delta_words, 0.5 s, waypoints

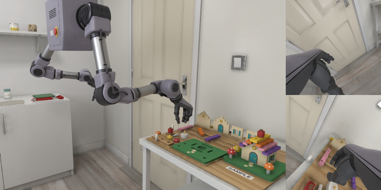R 212 353 1135, 0 100 0, 81 0 58, 24, tips 15 27 124, 22 66 125, 5 66 125, -11 40 67, -27 38 59. L -329 345 1661, -1 100 0, -81 0 -59, 96, tips 15 12 123, 26 -105 124, 5 -106 125, -16 -106 122, -40 -102 103. Base. Camera 1237, 0 18 98, 100 -1 0

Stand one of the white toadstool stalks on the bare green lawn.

R left 31 up 1 away 68 close 1t499500500i500500500m500500500r500500500l500500500 L right 0 B500500500
